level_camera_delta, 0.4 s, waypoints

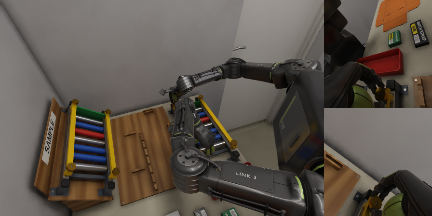R 26 686 743, 0 100 0, -30 0 95, 18, tips 14 30 124, 24 63 125, 5 63 125, -10 43 56, -22 42 51. L 126 688 424, 0 100 0, -73 0 68, 17, tips 14 -31 124, 24 -65 125, 5 -61 124, -10 -43 56, -22 -41 51. Base. Camera 782, -5 70 72, 100 6 0

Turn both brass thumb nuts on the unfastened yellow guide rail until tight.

R499500500500443500510t500496500i500504500m500506500r500500500l500500500 L498500498500440500510t500505500i499496500m500495501r500500500l501500500 B500500500
